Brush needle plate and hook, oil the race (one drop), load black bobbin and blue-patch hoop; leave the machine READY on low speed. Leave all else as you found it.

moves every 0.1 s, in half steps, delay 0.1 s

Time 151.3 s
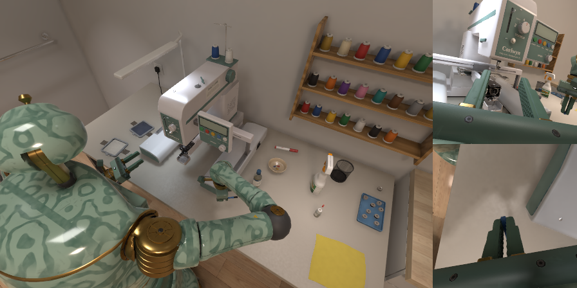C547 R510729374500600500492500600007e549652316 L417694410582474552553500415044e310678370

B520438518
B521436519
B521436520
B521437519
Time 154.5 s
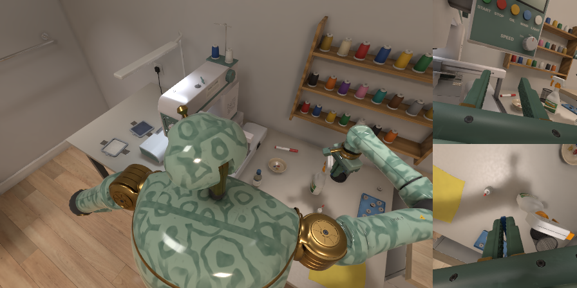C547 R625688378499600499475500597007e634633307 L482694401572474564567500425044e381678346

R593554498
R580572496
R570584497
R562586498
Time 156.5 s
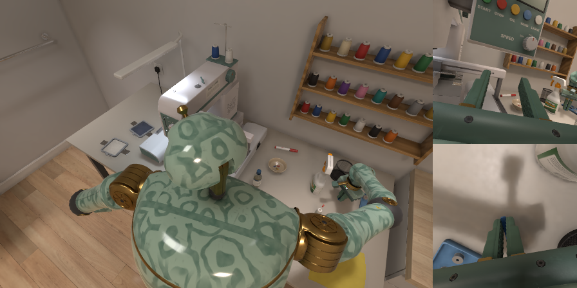C547 R651751382500600500471500596007e623661326 L482694401572474564567500425044e381678346

R500512500500500500500
R500502500500500500511
hold
hold
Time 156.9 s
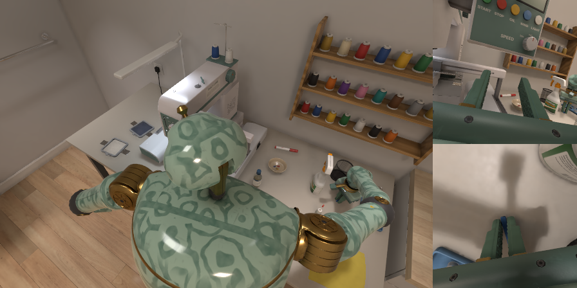C547 R651752383500600500471500596018e622662327 L482694401572474564567500425044e381678346

hold
hold
R500488500
R500478498
R502482498
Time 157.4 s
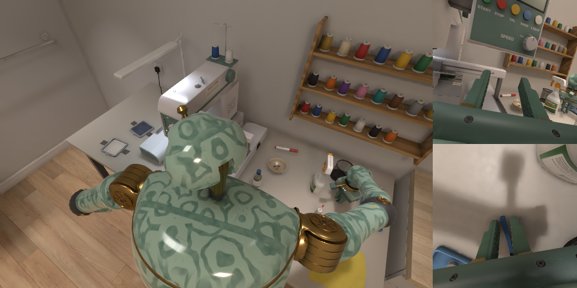C547 R651750383500600500471500596018e623660326 L482694401572474564567500425044e381678346

hold
hold
hold
R492484489500492500507
R484466476500482500521
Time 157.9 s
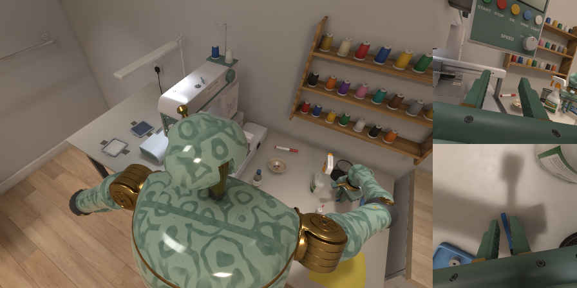C547 R651749382500600500470500595018e625659324 L482694402572474564567500425044e381678346

R474448464500474500500
R465436455500466500505
R454428454500456500500
R445428460500448500500
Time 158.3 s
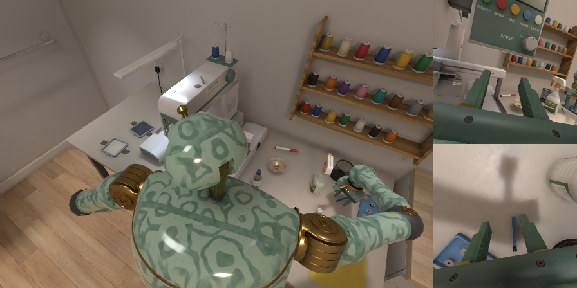C547 R644737374500600500449500586044e632649308 L482694401572474564567500425044e381678346

R438432467500442500500
R431438472498438500500
R428452477498440500500
R430468478498446500500
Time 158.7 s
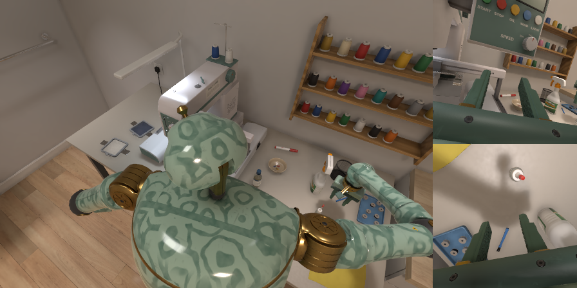C547 R628722367500600501414500552044e634643299 L482694401572474564567500425044e381678346

R443482485498458500500
R460492490500472500500
R477498495500484502500
hold
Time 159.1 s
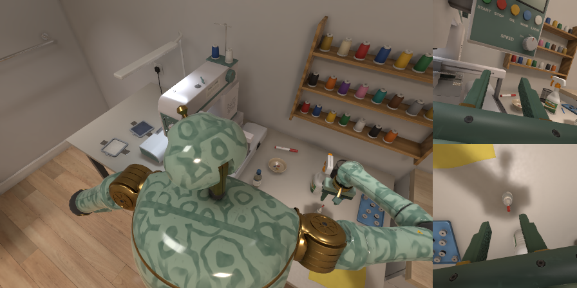C547 R619720365500600500405500530044e634643298 L482694401572474564567500425044e381678346

hold
hold
R496516501500500500480e500500510
R494534503500502500476
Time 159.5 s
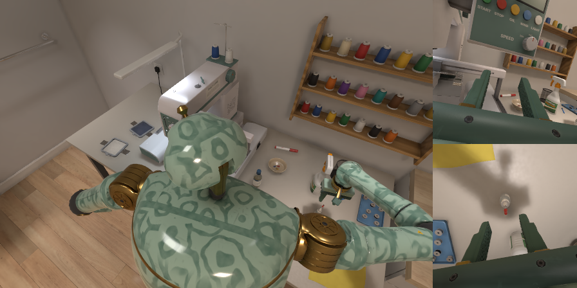C547 R618722365500600500405500530020e634643299 L482694401572474564567500425044e381678346

R496536503
R498532498
R500528500
R500524500
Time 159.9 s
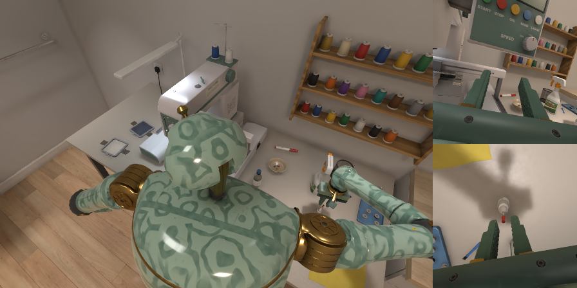C547 R618729365500600500405500531020e634645301 L482694401572474564567500425044e381678346

R500512500
hold
R500500498
R500500498500500500480
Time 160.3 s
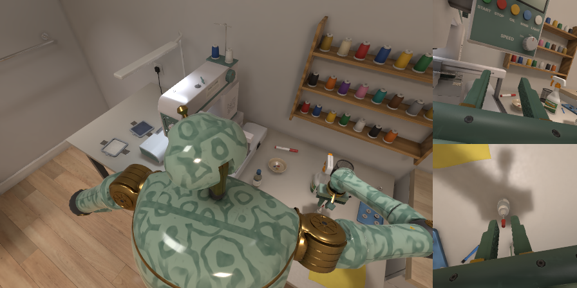C547 R618731365500600500405500531020e634646301 L482694401572474564567500425044e381678346

hold
hold
hold
R500494500
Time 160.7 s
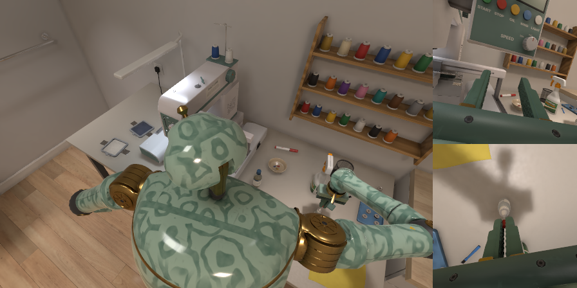C547 R618730365500600500405500531005e634646301 L482694401572474564567500425044e381678346

R500484500
R500476500
R500476500
R500482500
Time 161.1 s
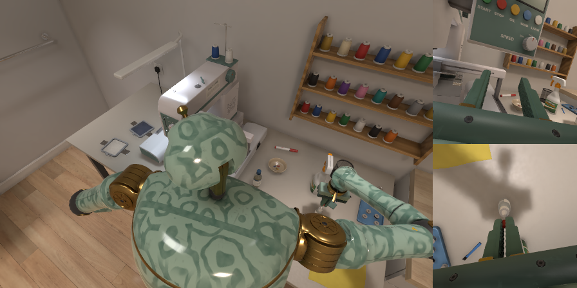C547 R618726365500600500405500531005e634645300 L482694401572474564567500425044e381678346

hold
hold
hold
R487484510507496503500 L498496502
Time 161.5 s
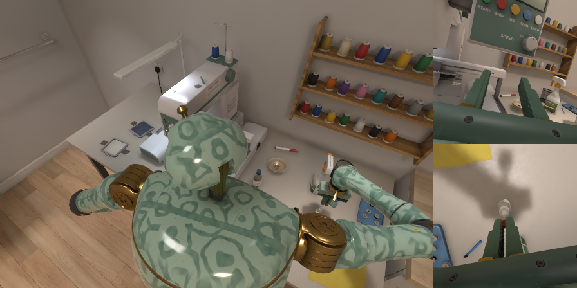C547 R618725365499600501405499530005e634644300 L482694402572474564567500425044e381678346

R473468522516494510500 L497492505500498500500
R457450535524490514500
R446434543533488519500 L500498500
R441426548536488521500
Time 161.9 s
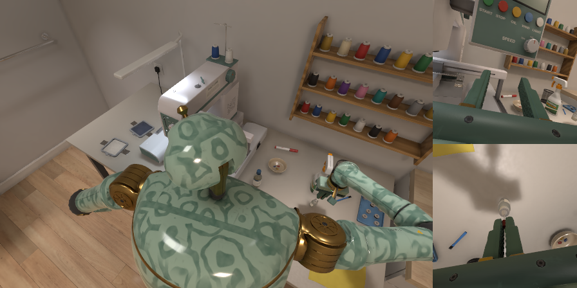C547 R609715372489598517404485523005e635642296 L482693402572474565567500426044e380678346

R441426550536486523500
R439424550538486522500
R439424548538486522500
R440426546538486520500
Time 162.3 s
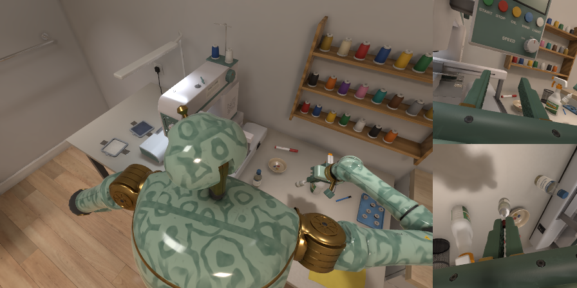C547 R594697385469584544407464503005e635640294 L482693402572474565567500426044e380678346

R444428543536488521500
R457444533527492516500
R471462523518494511500
R485480510509496507500
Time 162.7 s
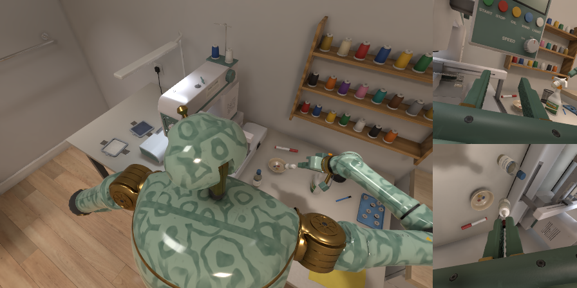C547 R586687391458572555411455491005e635640294 L482693402572474565567500426044e380678346

hold
R500500500
R500500500
hold
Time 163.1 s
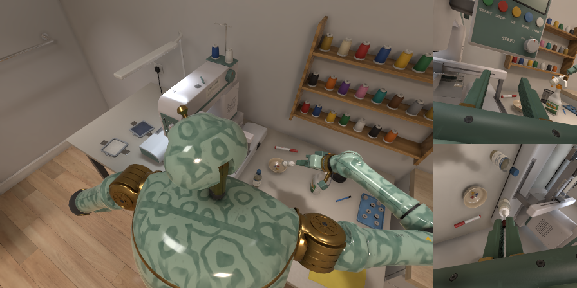C547 R586686392457571556412454490005e635640294 L482693402572474565567500426044e380678346

hold
B499503499
B497508497
B496513496
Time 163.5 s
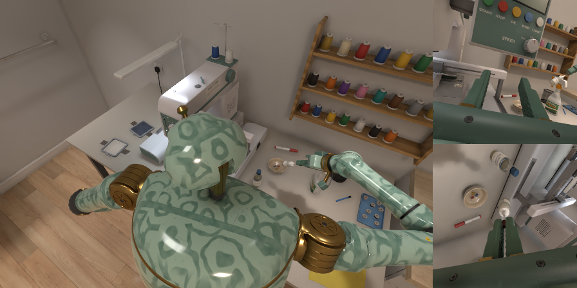C547 R585686391457571556412454490005e633640294 L481693402572474565567500426044e379678346

B495517495
B493521493
B491525492
B490528491
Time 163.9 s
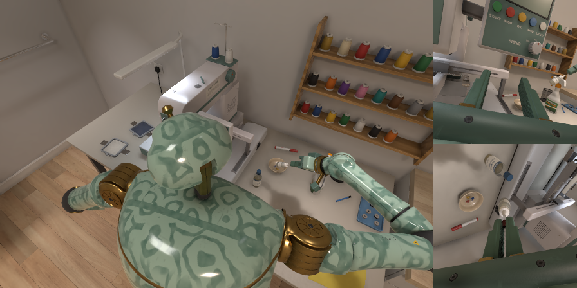C547 R577686390458571557411454492005e623640291 L474694402573474563565500424044e370678348

B490532490
B489536489
B487539487
B486541486
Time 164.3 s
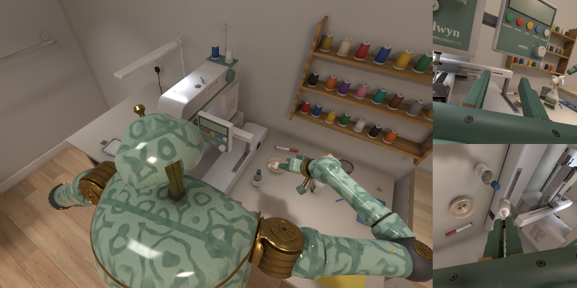C547 R563686387460571558411454495005e606640286 L460694403575474561563500422044e355678353

B486543486
B486545486
B485547485
B484548485
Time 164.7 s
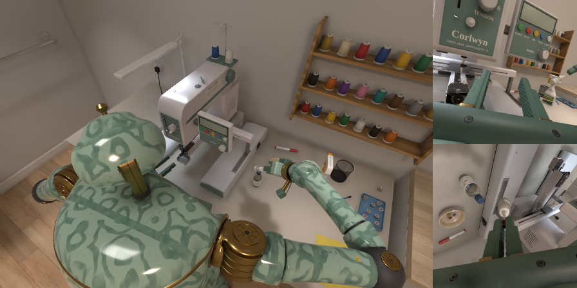C547 R543686384463571560411454500005e585640282 L442694405578474557559500419044e337678359

B484549484
B484549484
B485548484
B485547485
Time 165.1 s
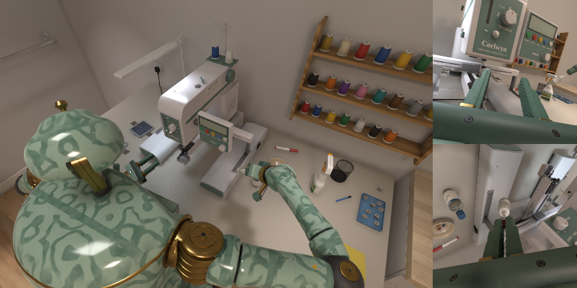C547 R527686381466571562411454504005e561640277 L426693407581474553555500417044e317678367

B485547485
B485545486
B486543486
B487541487
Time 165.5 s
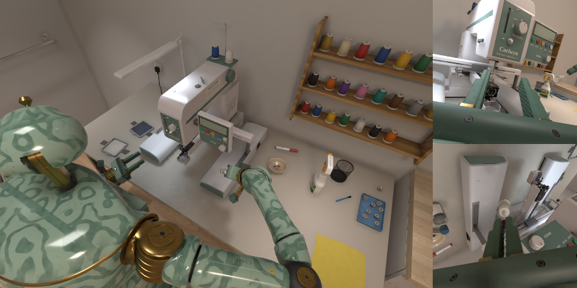C547 R509686380469571563411454508005e538640275 L410693411583474549551500414044e299678375

B488538488
B488535489
B489533489
B490529490
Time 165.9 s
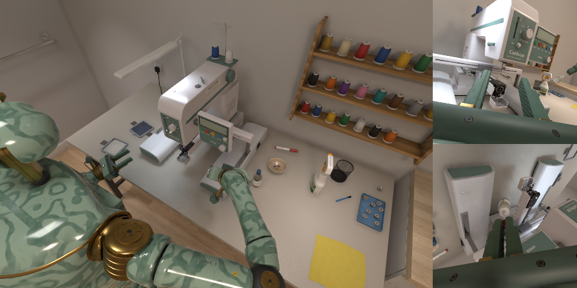C547 R495686380471571564412454511005e520640273 L397693414585474546548500412044e285678382

B492524492
B493521494
B495517495
B496512496
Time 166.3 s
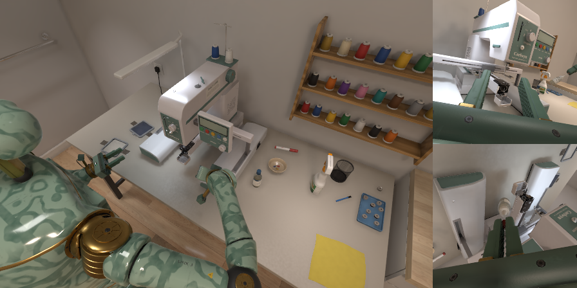C547 R486686380473571565412454513005e510640273 L388693416586474545546500411044e276678387

B497507497
hold
hold
hold
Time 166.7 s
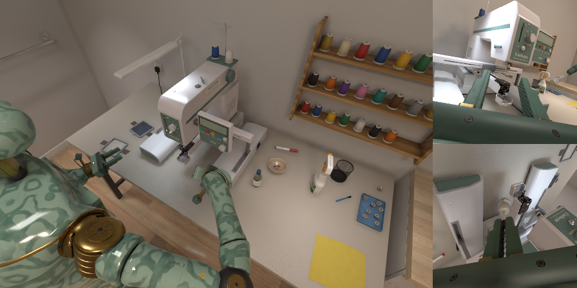C547 R485686379473571565412454513005e508640272 L388693416586474544546500411044e275678388

hold
hold
hold
hold
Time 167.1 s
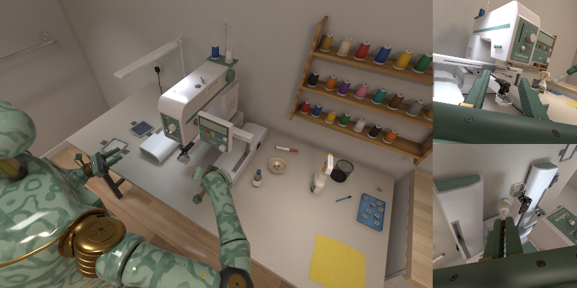C547 R485686379473571565412454513005e508640272 L388693416586474544546500411044e275678388

R481496505495496505500 L515500490501508494500
R459492512489490508500 L531500479503518483500
R437488524482486513500 L546500473504528475500
R419486529476482518500 L557500465505536469500
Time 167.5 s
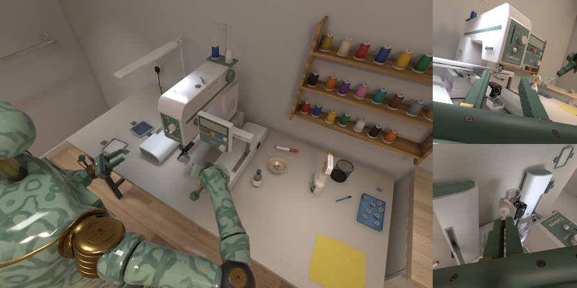C547 R477684382465574557414450512005e509641280 L394694412587464533534497406044e281683390

R412484530475478520500 L564502458507540465500
R408482531475478520500 L566502453507542465500
R407480529475478520500 L562502456507540467500
R409480528475478520500 L557502461507538469500
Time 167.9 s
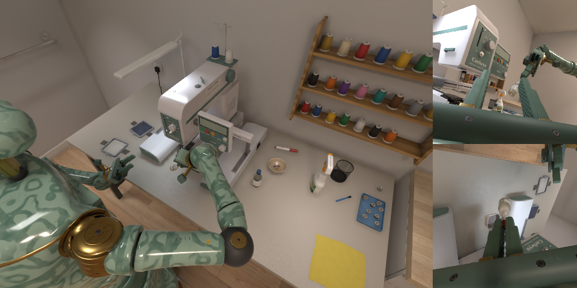C547 R454680390443576531422438509005e510643302 L410694402578437502500497400044e301694395

R411482528475480520500 L543502467504532475500
R417482527477482520500 L529502477503522483500
R434484520484484515500 L514500488
R457488513489490510500
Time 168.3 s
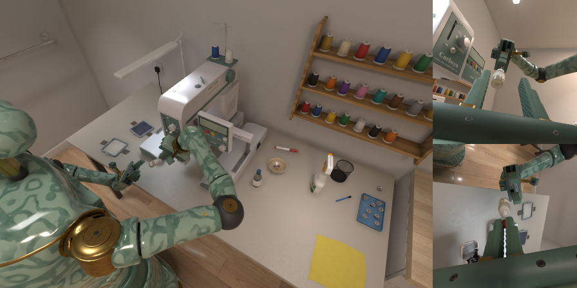C547 R439677395432572513429431509005e505643322 L416695398570429490486500401044e315698397

R479494505495496505500 L500498498500500500500
hold
R500498498
R500498498
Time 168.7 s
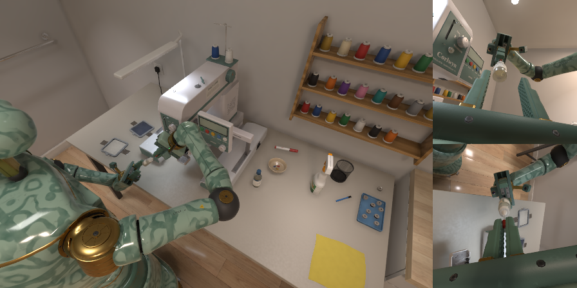C547 R437676396430571510430429510005e504643325 L416695398570429490486500401044e315698397

hold
L500500500500500500497
L510494502
L525486504500500502497
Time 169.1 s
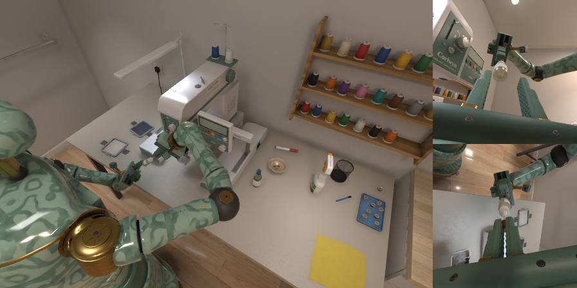C547 R437676396430571510430429510005e504643325 L417694398570429490486500401041e315698397

L535478503
L534474499500500502497
L530474497
L524476496
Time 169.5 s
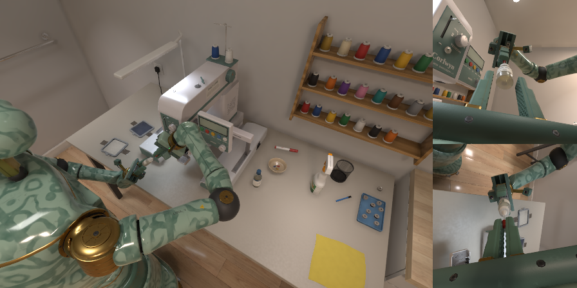C547 R437676396430571510430429510005e504643325 L425689398571430490486500401035e319698399

L516482498
L506492499
hold
L498498500500500500497
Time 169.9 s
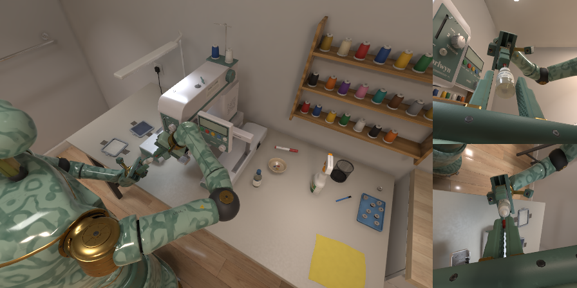C547 R437676396430571510430429510005e504643325 L426687398571430490486500401035e321698399

hold
L500500498500498500497
hold
L500500500500500500497
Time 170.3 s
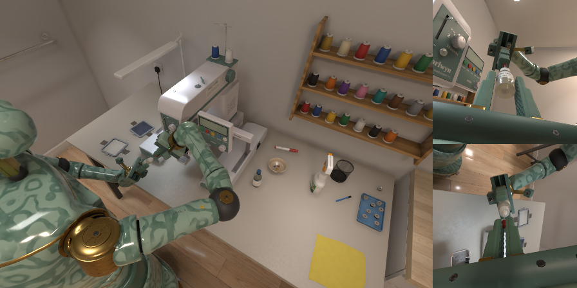C547 R437676396430571510430429510005e504643325 L426687398571430491487500401029e321698399

hold
L500498500500500500497
L500498498
L500498498500500500497
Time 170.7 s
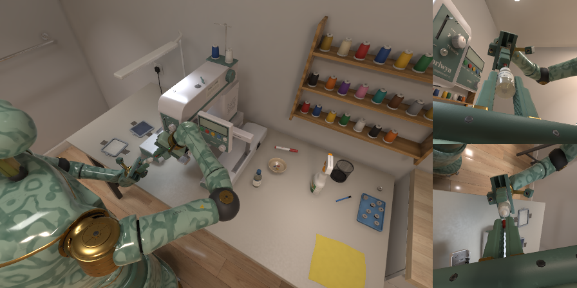C547 R437676396430571510430429510005e504643325 L426687398571430491487500401024e321698399

hold
hold
hold
hold
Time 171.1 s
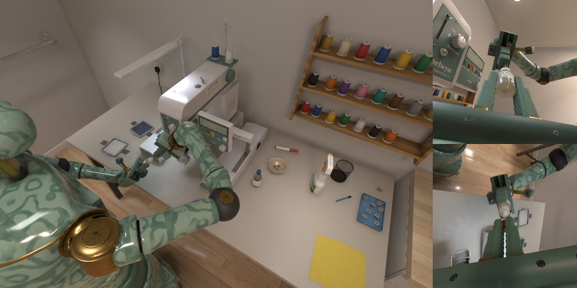C547 R437676396430571510430429510005e504643325 L426687398571430491487500401024e321698399

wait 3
R504496499 L500498498
R508490499
R512486498500500500500
R516484500
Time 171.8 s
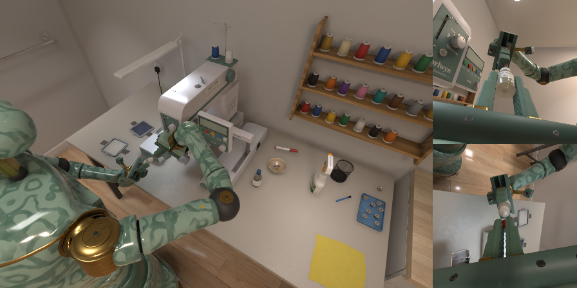C547 R438675396430571510430429510005e504642324 L427686398571430491487500401024e321698399

R520482499
R522478497
R518482497 L494504499
hold
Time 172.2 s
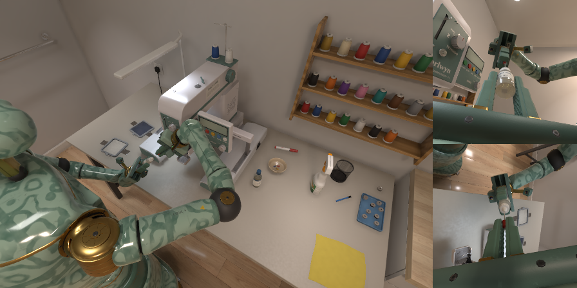C547 R441672395430571510430429510005e505640323 L426687398571430491487500401024e320698399

hold
R498500500
hold
hold
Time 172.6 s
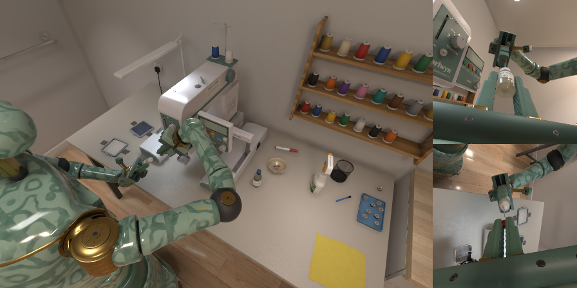C547 R441672395430571510430429510005e505640323 L426687398571430491487500401024e320698399

R514488498502500500508 L486514502500500502496
R528482500506500499500 L477528510499498506508
R534506513524498496500 L486538524497488521500
R535540529545498493508e507538465 L501544542494478537500
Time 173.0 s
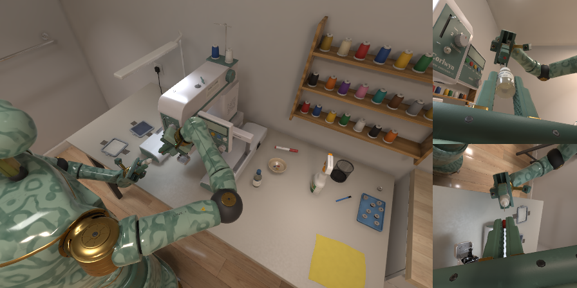C547 R446671397431570515429430503006e506641320 L423692401577436494491498400024e316697399

R536562539561498490500 L508546551493472548500
R537572545569498489500 L511546555494470552500
R537576545571500485500 L511546555492470554500
R539576545568502481500 L509546555492472554500
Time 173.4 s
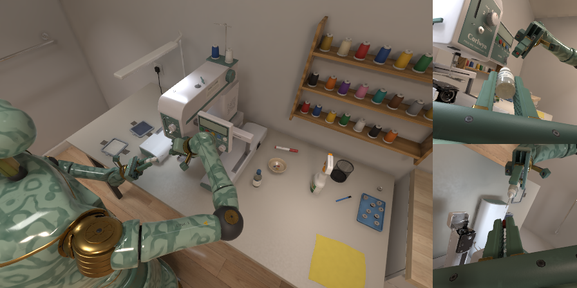C547 R453684405434563542425440473006e505657310 L425702411592464513512494401024e306695397

R539572543565504478500 L508544551494472550500e489534427
R535568541561506476500 L508538549495474545500e521562373
R536566539559508475500 L501532542496478539500e548564351
R536564537557510473500 L493528535497482531500e561544371
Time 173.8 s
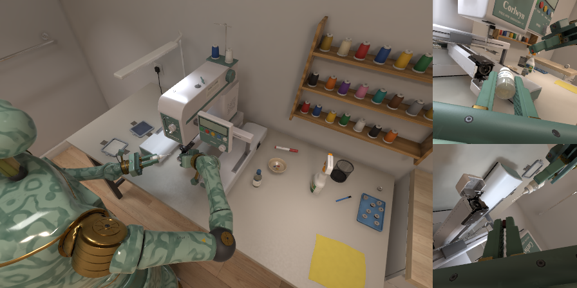C547 R462702415446543572416476451006e498674304 L427711423594503534534498406024e309705375

R531552528545510479500 L495518521497488517500
R521536519532508485500 L497508509
R510520511517504491500
R503508504506502497500
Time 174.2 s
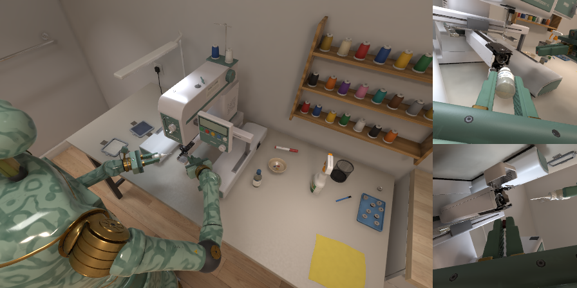C547 R467710419453530583413499452006e488686302 L426714426592510538538500408024e315708365

hold
hold
L506504499503500493500
L512510500506500485500
